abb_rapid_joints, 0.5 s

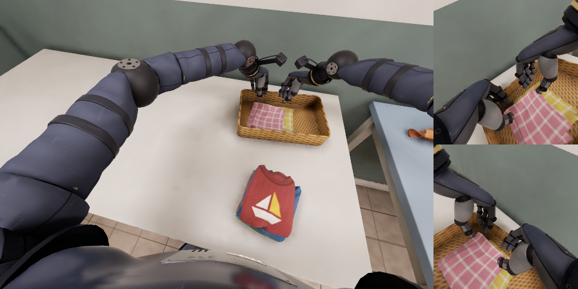R joints 93 38 -107 73 -84 38 -152, 683 -175 96, -10 26 -96, 98 21 -5, 20, tips 15 29 124, 21 65 125, 4 65 125, -12 64 122, -28 67 109. L joints 85 3 -95 51 82 -46 40, 687 -90 97, -13 -25 -96, -95 31 5, 20, tips 15 -29 124, 21 -64 125, 4 -64 125, -13 -65 121, -27 -67 109. Torso joints 652. Base. Head 8 56. Camera 121 10 552, 55 8 -83, 14 -99 0
T_ROB_R: MoveAbsJ [92.5,37.9,-107.2,73.0,-84.1,38.4,-151.9], vmax, fine, tool0;
T_ROB_R: g_MoveTo 20.4;
T_ROB_R: Set_thumb [14.6,29.2,124.5];
T_ROB_R: Set_index [21.0,64.7,125.1];
T_ROB_R: Set_middle [4.2,64.6,125.5];
T_ROB_R: Set_ring [-12.2,64.3,121.6];
T_ROB_R: Set_little [-27.8,67.2,109.2];
T_ROB_L: MoveAbsJ [85.2,2.7,-95.0,51.0,82.2,-46.5,39.7], vmax, fine, tool0;
T_ROB_L: g_MoveTo 19.9;
T_ROB_L: Set_thumb [14.8,-29.3,124.1];
T_ROB_L: Set_index [20.7,-64.2,125.1];
T_ROB_L: Set_middle [4.0,-64.3,124.9];
T_ROB_L: Set_ring [-12.7,-65.4,121.2];
T_ROB_L: Set_little [-27.2,-67.1,109.0];
Set_torso [652.4];
Set_base [0.0,0.0,0.0];
Set_head [8.1,55.9];

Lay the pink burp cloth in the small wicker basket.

T_ROB_R: MoveAbsJ [94.7,39.0,-106.7,75.3,-84.3,40.6,-150.5], vmax, fine, tool0;
T_ROB_R: Set_thumb [14.4,29.2,124.2];
T_ROB_R: Set_ring [-12.1,64.5,121.7];
T_ROB_R: Set_little [-27.7,67.3,109.1];
T_ROB_L: MoveAbsJ [87.1,4.0,-94.2,54.2,81.8,-48.6,41.7], vmax, fine, tool0;
T_ROB_L: g_MoveTo 20.1;
T_ROB_L: Set_thumb [14.7,-29.4,124.2];
T_ROB_L: Set_index [20.9,-63.8,125.1];
T_ROB_L: Set_middle [3.9,-64.6,124.7];
T_ROB_L: Set_little [-27.2,-66.3,109.0];
